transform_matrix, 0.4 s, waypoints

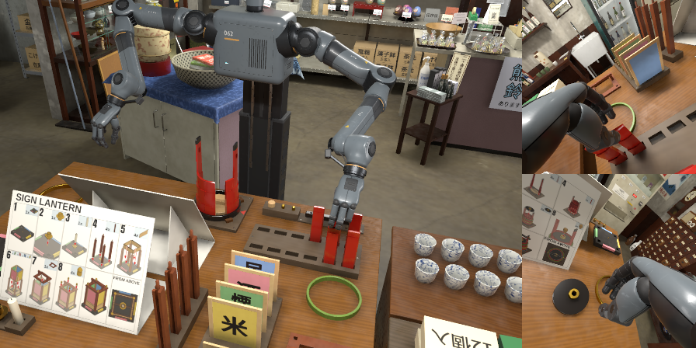R 496 -372 208, 0 0 -100, 94 -34 0, 17, tips 17 30 123, 25 64 125, 6 63 125, -13 40 67. L 588 479 182, 7 -9 -99, -99 -10 -6, 22, tips 17 -28 124, 25 -66 125, 6 -66 124, -13 -40 67. Base. Camera 1619 616 938, -81 -29 -51, -36 93 4
right matrix: 0.338 0.941 0.003 0.496 0.941 -0.338 -0.004 -0.372 -0.003 0.004 -1.000 0.208; gripper: 0.017; thumb: 0.017 0.030 0.123; index: 0.025 0.064 0.125; middle: 0.006 0.063 0.125; ring: -0.013 0.040 0.067
left matrix: 0.091 -0.994 0.068 0.588 -0.991 -0.097 -0.092 0.479 0.098 -0.059 -0.993 0.182; gripper: 0.022; thumb: 0.017 -0.028 0.124; index: 0.025 -0.066 0.125; middle: 0.006 -0.066 0.124; ring: -0.013 -0.040 0.067
base: 0.000 0.000 0.000

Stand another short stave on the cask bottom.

right matrix: 0.338 0.941 0.003 0.495 0.941 -0.338 -0.004 -0.372 -0.003 0.004 -1.000 0.208
left matrix: 0.080 -0.994 0.075 0.587 -0.992 -0.087 -0.086 0.478 0.092 -0.068 -0.993 0.155; middle: 0.006 -0.067 0.125
